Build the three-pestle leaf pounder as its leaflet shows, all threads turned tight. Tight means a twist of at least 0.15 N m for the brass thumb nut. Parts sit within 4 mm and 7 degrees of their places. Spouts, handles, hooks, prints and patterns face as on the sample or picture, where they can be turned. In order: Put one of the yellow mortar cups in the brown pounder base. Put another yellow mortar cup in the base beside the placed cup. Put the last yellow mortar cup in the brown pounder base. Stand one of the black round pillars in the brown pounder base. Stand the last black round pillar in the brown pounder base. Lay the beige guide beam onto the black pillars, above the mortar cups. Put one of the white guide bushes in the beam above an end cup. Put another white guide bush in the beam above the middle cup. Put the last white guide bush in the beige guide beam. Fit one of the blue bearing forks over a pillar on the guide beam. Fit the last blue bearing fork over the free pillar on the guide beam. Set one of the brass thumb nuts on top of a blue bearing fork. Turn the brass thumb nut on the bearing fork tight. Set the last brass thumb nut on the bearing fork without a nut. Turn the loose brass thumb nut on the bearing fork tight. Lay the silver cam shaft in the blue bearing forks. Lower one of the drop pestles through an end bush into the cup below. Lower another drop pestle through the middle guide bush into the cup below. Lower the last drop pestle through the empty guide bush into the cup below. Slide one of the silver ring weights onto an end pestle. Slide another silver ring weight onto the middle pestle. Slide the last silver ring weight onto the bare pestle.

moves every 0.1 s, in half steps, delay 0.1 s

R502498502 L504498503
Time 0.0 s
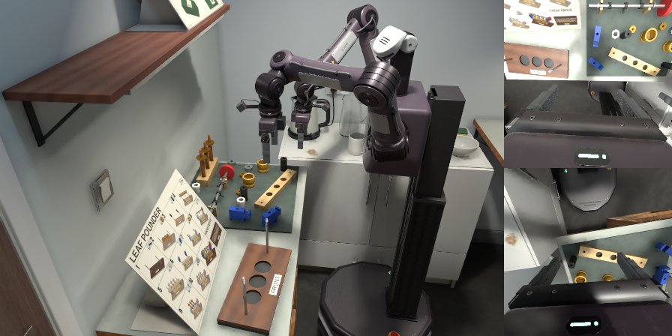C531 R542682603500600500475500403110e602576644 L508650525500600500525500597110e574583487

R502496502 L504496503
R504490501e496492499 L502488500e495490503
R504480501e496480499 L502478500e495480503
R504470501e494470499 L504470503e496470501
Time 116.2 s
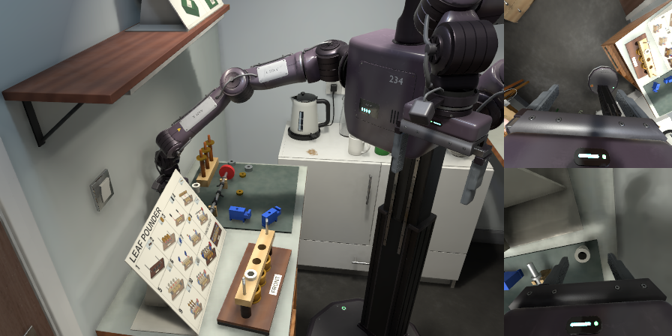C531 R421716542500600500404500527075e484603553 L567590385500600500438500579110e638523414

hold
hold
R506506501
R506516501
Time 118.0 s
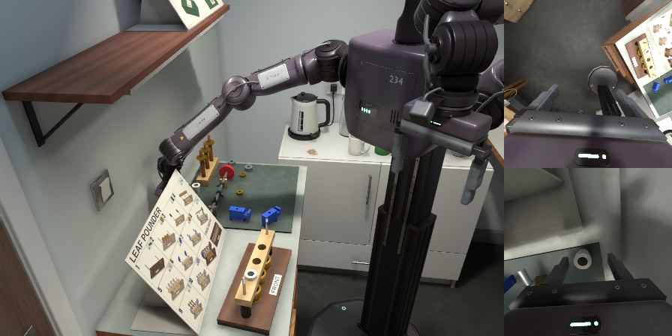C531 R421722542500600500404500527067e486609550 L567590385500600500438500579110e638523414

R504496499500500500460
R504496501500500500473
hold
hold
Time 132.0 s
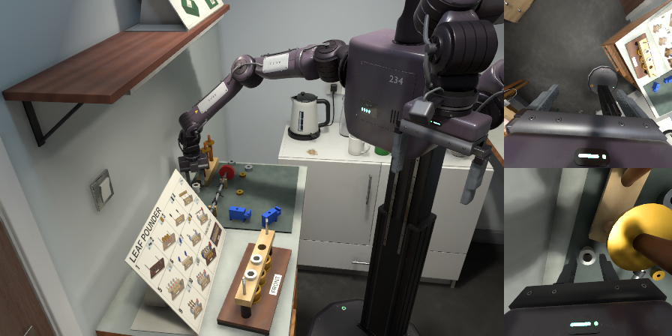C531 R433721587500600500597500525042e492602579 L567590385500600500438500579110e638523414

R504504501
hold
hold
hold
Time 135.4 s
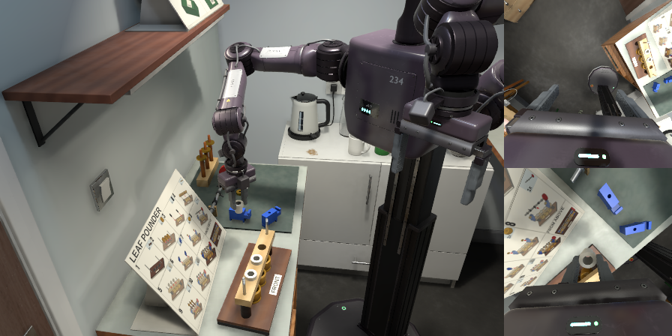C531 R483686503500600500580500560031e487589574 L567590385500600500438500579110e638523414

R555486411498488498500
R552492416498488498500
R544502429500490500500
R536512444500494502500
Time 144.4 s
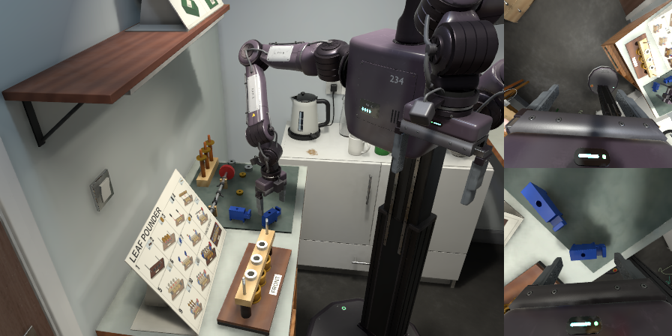C531 R508711534500600499572500570099e499592592 L567590385500600500438500579110e637523414

hold
hold
R502500498
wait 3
R502506502
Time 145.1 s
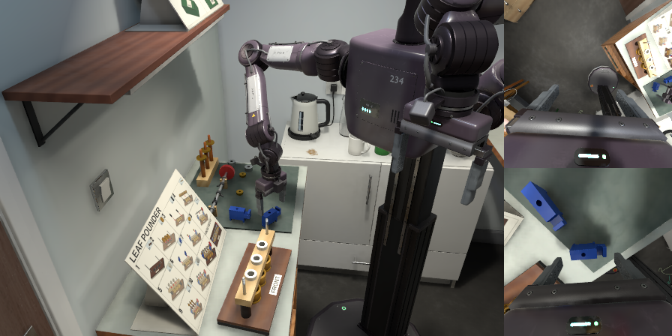C531 R508711534500600499572500570099e499592591 L567590385500600500438500579110e637523414

R502518502
R502530502502500500500e488518482
R500536500e489524480
R502532500e490518485
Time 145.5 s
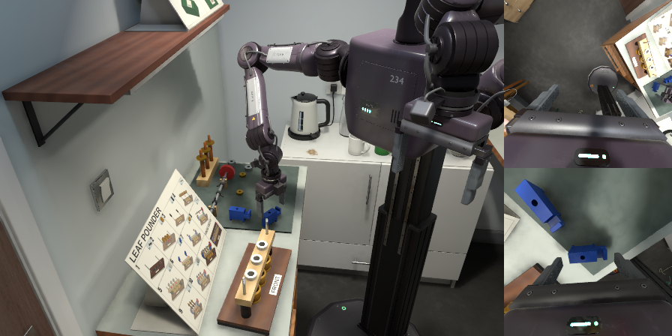C531 R508715534500600500572500570099e497594589 L567590385500600500438500579110e637523414

R502524500
R502516500
R504510503
hold
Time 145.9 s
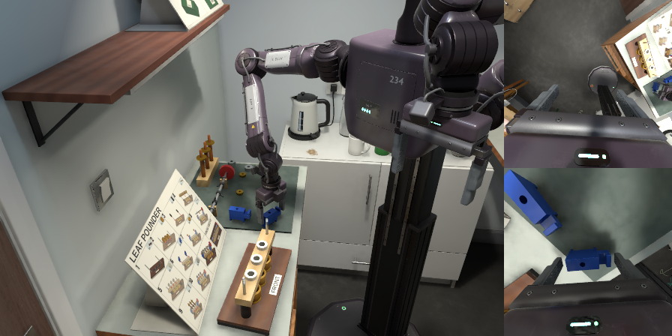C531 R508721534500600500572500570099e496597587 L567590385500600500438500579110e637523414

R502500500
hold
hold
R502498500500498500473
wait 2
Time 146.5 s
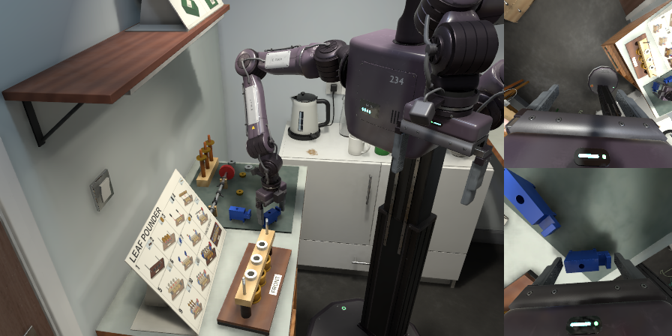C531 R508722534500600500571500570099e496598586 L567590385500600500438500579110e637523414

hold
hold
hold
hold
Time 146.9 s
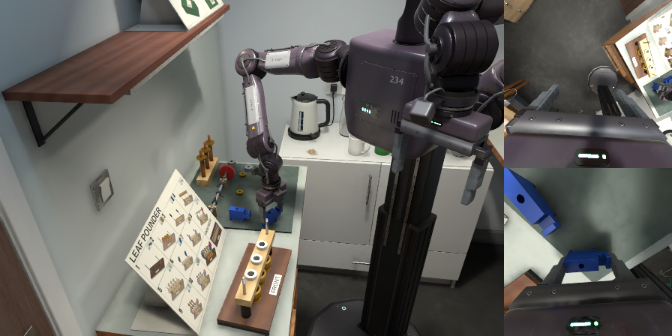C531 R508722534500600500571500570078e496598586 L567590385500600500438500579110e637523414

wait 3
R502488500
R501474496
R492456483500496500500
R484442470500488500500
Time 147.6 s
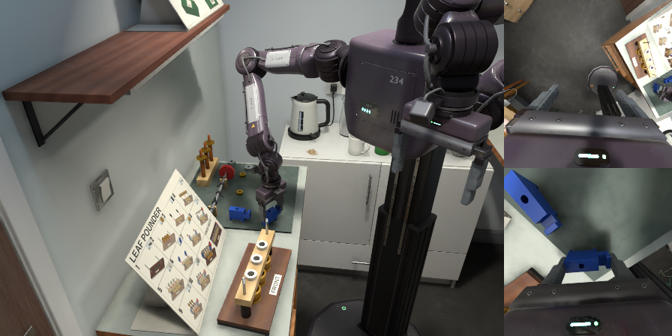C531 R508719534500600500571500570078e496596587 L567590385500600500438500579110e637523414

R476438454500478500500
R473440444500468500500
R474444440500464500500
R476446442500462500500
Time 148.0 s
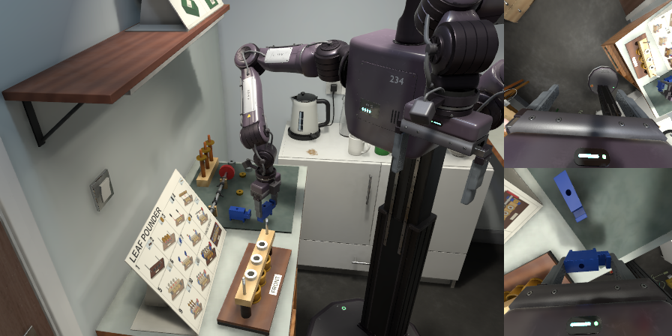C531 R503706525500600500559500581078e495594586 L567589385500600500438500579110e637523414

R477448444500462500500e474488454
R477450444500464500500e472482452
R479450445500464500500
R482454443500462500500
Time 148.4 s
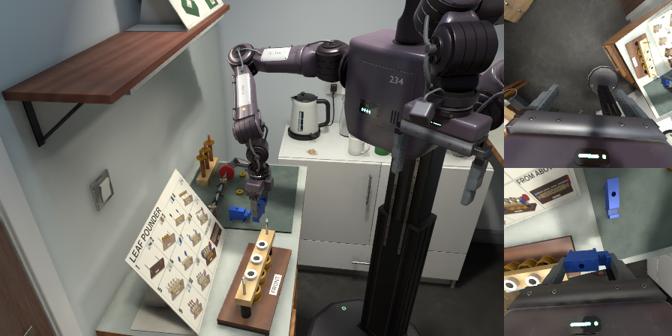C531 R497695512500600500533500594078e489591577 L567590385500600500438500579110e637523414

R482464441500462500500
R482472441500462500500
R482476441500462502500
R484476441500462502500
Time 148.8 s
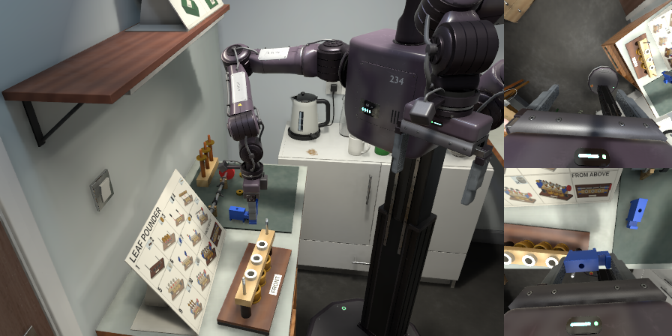C531 R492687499501600501505499600078e485589566 L567590385500600500438500579110e638523414

R486478442500464500500
R486478442498464500500
R488480442498462500500
R488480442500462500500
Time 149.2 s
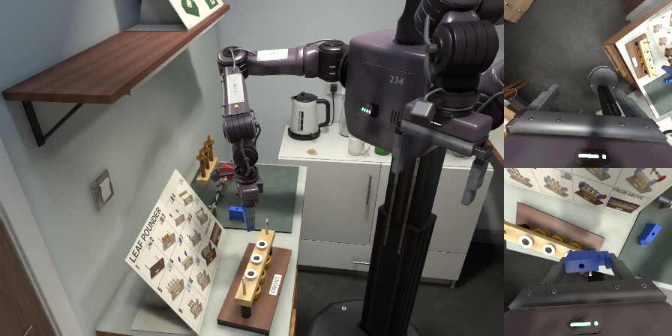C531 R489682486500600500476500597078e482587554 L567590385500600500438500579110e638523414

R490480440500464502500e495484435
R492480440498464502500e501480436
R492482440498462500500e505472434
R492482440500462500500e507468434
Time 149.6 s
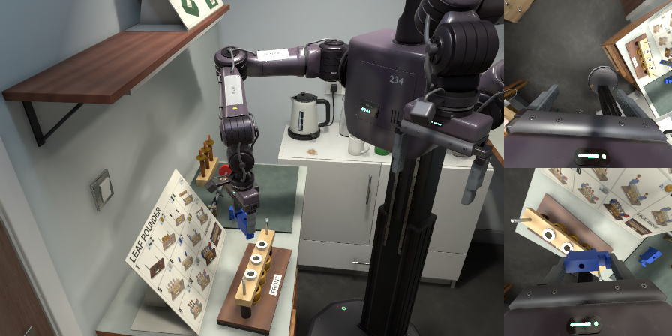C531 R486678472500600500449500586078e481583541 L567590385500600500438500578110e638522414

R494482441500462500500
R496482441500464500500
R496484441500464502500
R496484441498462502500
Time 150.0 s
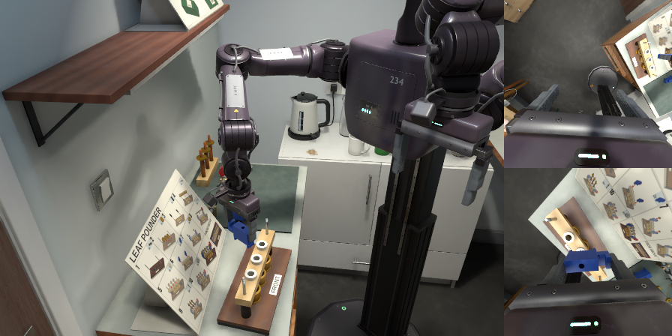C531 R484675458500600500427500568078e483578527 L567590385500600500438500579110e638523414

R498484441498462500500
R500484441500464500500
R500486441500466500500
R501488446500470500500
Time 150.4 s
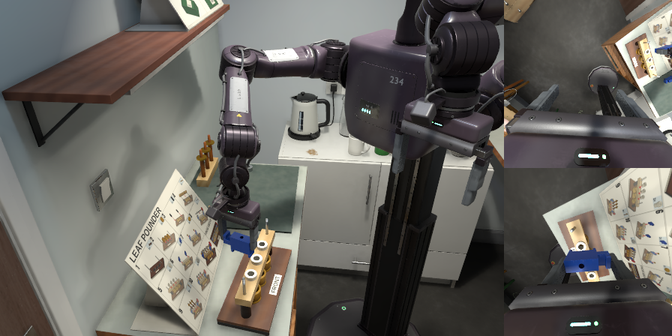C531 R483672444500600500410500544078e488576514 L567590385500600500438500579110e638523414

R502492458498480502500
R502496470498488502500
R500502484
R501506492500498500500
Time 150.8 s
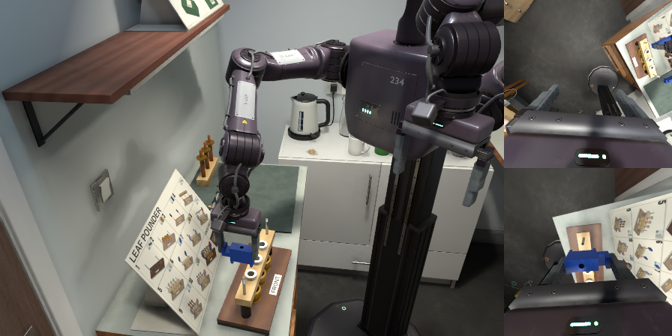C531 R484671434499600500404499528078e493576504 L567590385500600500438500579110e638523414

hold
hold
hold
hold
hold
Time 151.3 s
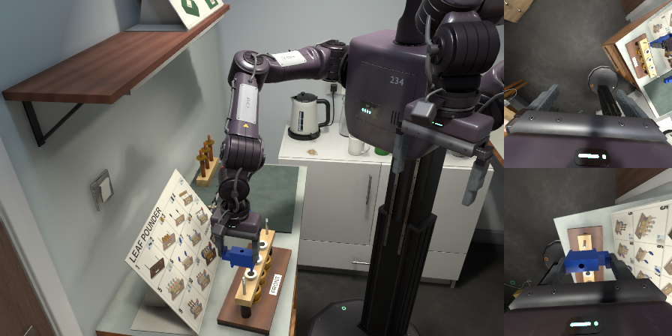C531 R484671432499600500404499528078e494577502 L567590385500600500438500579110e638523414

R499498508
hold
hold
hold
hold
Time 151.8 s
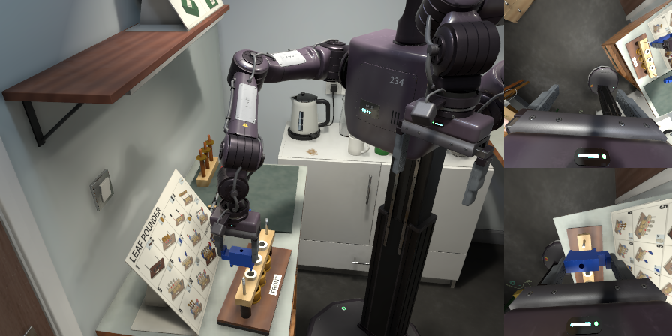C531 R483671433499600500404499528078e494577503 L567590385500600500438500579110e638523414

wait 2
R501508504
R501522504498500498500
R501538504496498497500
R499546504494500497500
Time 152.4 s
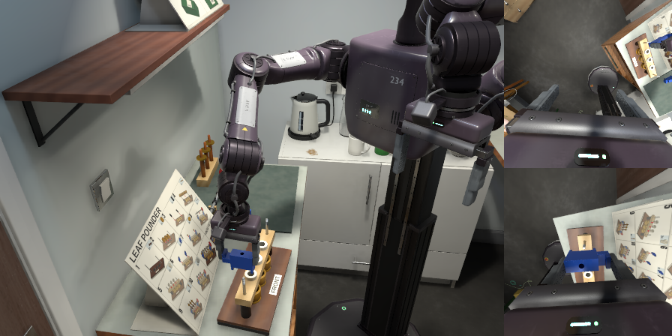C531 R483675433500600499404501527078e494578502 L567590385500600500438500579110e638523414

R499542504
R501530504498500500500
R504520503498498500500
R502514502
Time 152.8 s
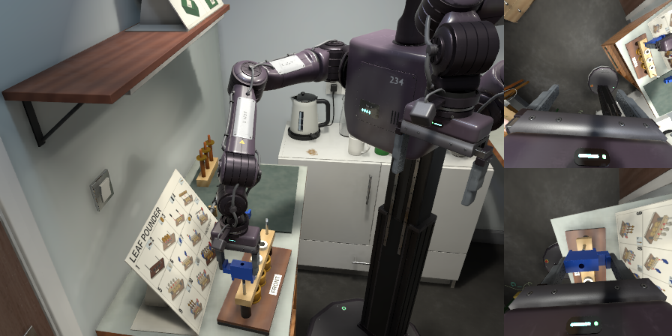C531 R483684433502600497404502527078e494584503 L567590385500600500438500579110e638523414

R501514506
R501516506
R499520506
R499520506
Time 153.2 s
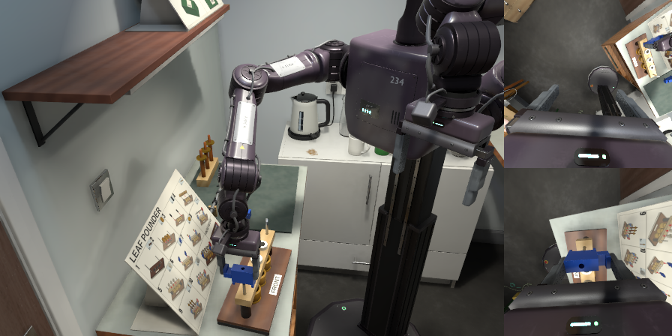C531 R483688433502600497404503527078e494586503 L567590385500600500438500579110e638523414

R501516506
R501510506
R501504506
hold
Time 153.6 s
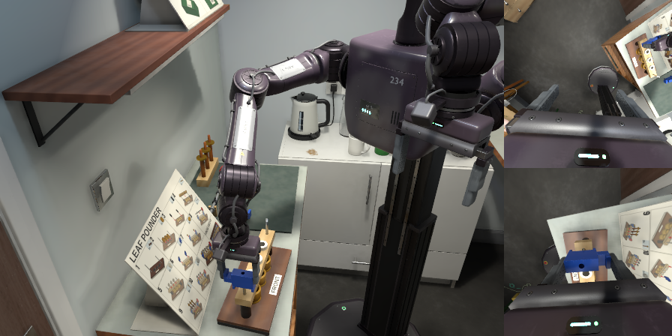C531 R483691433502600496404503527078e494588502 L567590385500600500438500579110e638523414

hold
R501506506502500500500
R501514504504500503500
R502522502504500503500
R502524502504500503500
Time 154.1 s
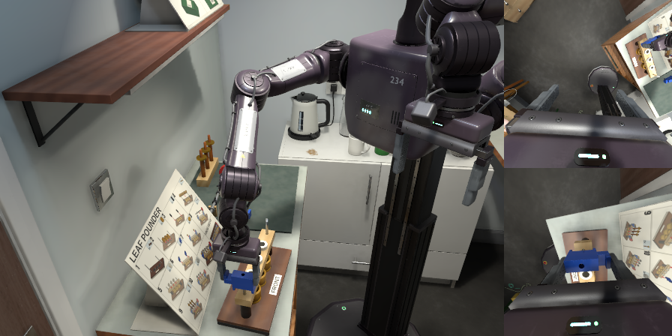C531 R483693433501600498404502527078e495589500 L567590385500600500438500579110e638523414

R502520502
R504516503
R501512504
R501508504
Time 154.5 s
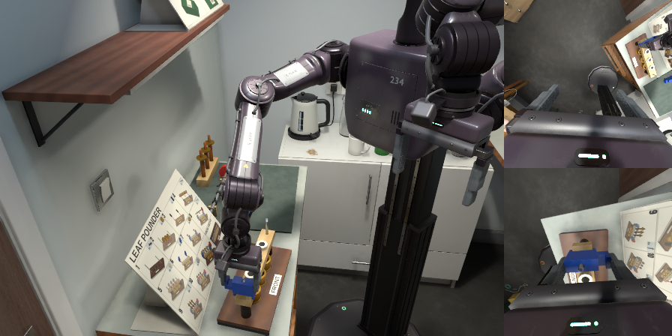C531 R483698432500600500404500527078e498593498 L567590385500600500438500579110e638523415

hold
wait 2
R501500504500500500512
hold
hold
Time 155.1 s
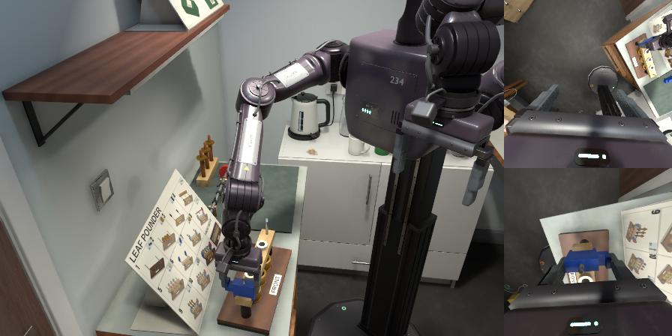C531 R483699433500600500404500527078e498594497 L567590385500600500438500579110e638523414

hold
hold
R499498504
hold
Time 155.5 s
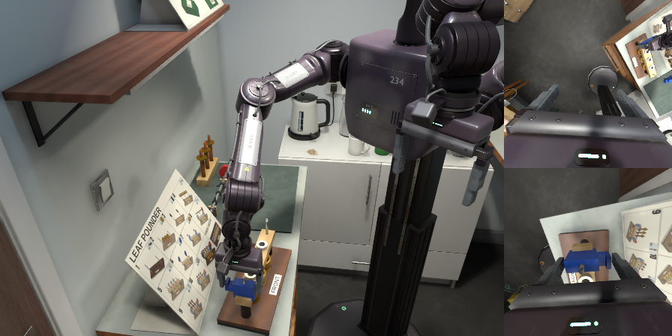C531 R484699432500600500404500527090e498594497 L567590385500600500438500579110e638523414

hold
hold
R501488504500500500510
R501474504
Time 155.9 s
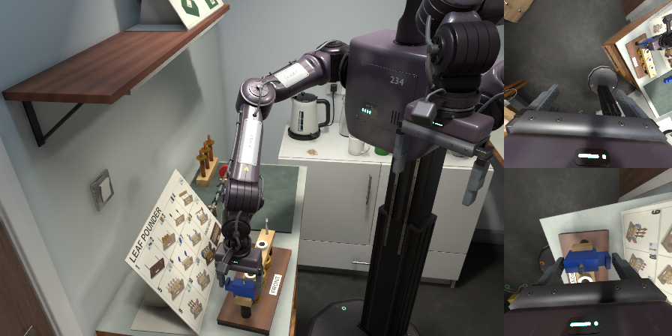C531 R483699433500600500404500527090e498594497 L567590385500600500438500579110e638523414

R501454506
R500440516
R499452552
R498474589e454466574
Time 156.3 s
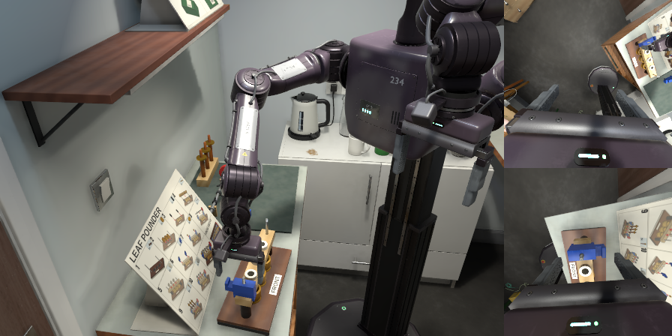C531 R483689435499600499404500527100e495588501 L567590385500600500438500579110e638523414

R498490605
R497500609
R498506607
R498506605
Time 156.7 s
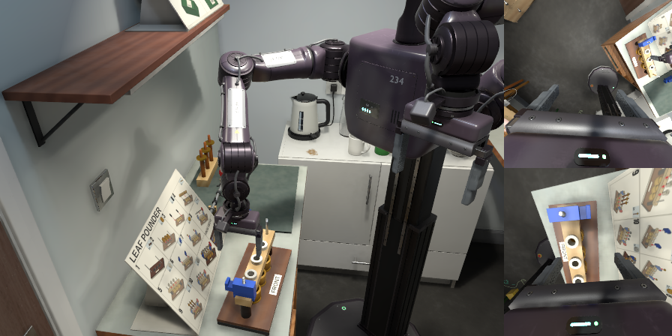C531 R483688457500600499404500527100e485582520 L567590385500600500438500579110e638522414

R498508605
R498510605
R498512605
R498514605e503516593
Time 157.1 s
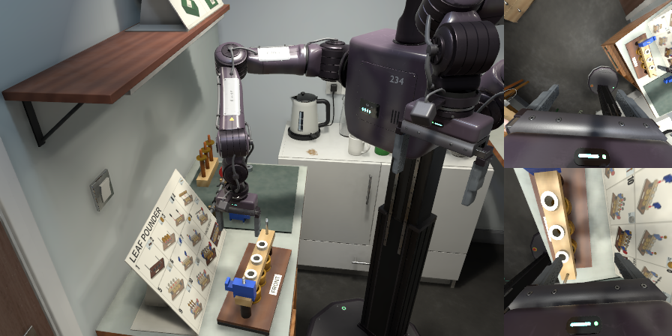C531 R482690480500600499404500527100e481581541 L567590385500600500438500579110e638523414

R498518605
R498524603e516520591
R496526600e523524586 Le490498499
R499530599
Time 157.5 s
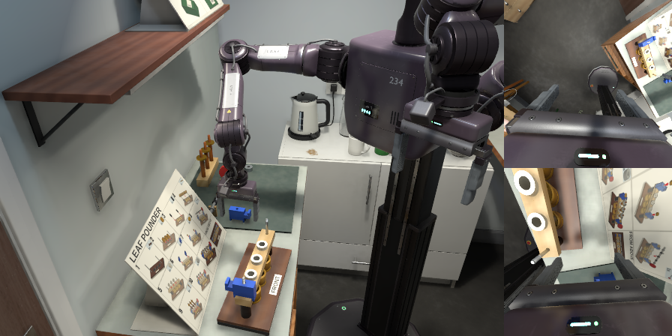C531 R481695503500600499404500527100e484584563 L567590385500600500438500579110e638523415

R499532597
R499534597500502500500e537516570
R500532591e538514564
R499528583
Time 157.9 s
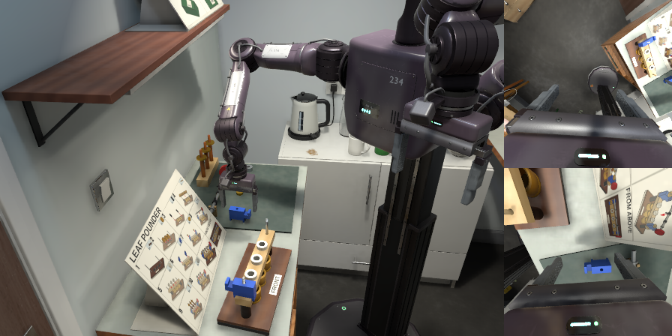C531 R480702524500600500404500528100e491588581 L567590385500600500438500579110e638523415

R499524566
R501522553
R501520534502500500500
R501518520
